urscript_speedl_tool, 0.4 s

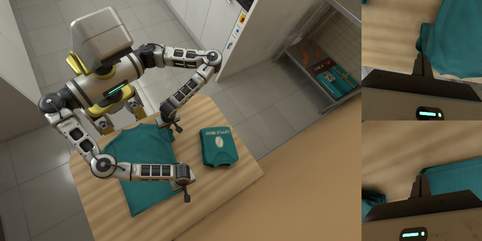R 126 919 60, 15 97 -17, -90 6 -44, 2. L 38 873 356, 3 100 3, -90 4 -44, 2. Base. Camera 1768, 11 91 41, 99 -12 0

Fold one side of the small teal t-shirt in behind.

speedl(in_tool([0.005, 0.041, -0.021, 0.04, 0.00, 0.01]), a=5) # right
rq_move(248) # right
speedl(in_tool([-0.001, 0.109, -0.046, 0.04, 0.00, 0.00]), a=5) # left
rq_move(246) # left
set_base([0.000, 0.000, 0.000])
